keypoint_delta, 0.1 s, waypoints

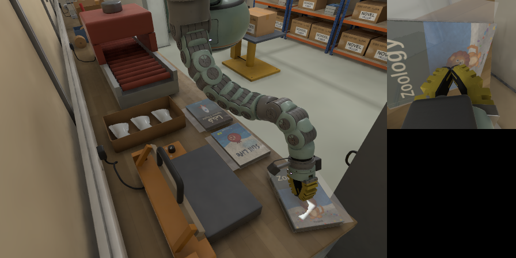R 284 591 381, 11 93 -36, 31 -38 -87, 0. Camera 630, -4 64 77, 100 7 0

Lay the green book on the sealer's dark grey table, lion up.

R515506536499499500499500500
